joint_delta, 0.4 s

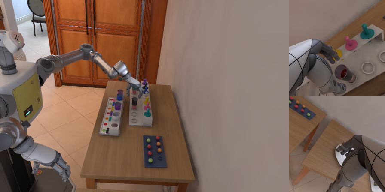R joints -15 89 38 130 -97 78 -143, 407 -387 226, 0 0 -100, 100 0 0, 104, tips 9 -10 133, 25 112 135, 7 113 135, -11 113 131. L joints 54 82 -59 117 55 -61 63, 648 395 129, -1 -1 -100, -100 -10 1, 64, tips 12 -11 134, 26 -91 136, 7 -91 135, -11 -43 71. Torso joints 706. Base. Camera 728 -884 908, 0 86 -52, 99 6 10

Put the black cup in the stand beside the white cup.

R500500500500500500500500 L499493499480495507492501t500500500i500501500m500500500r500500499 B500500500
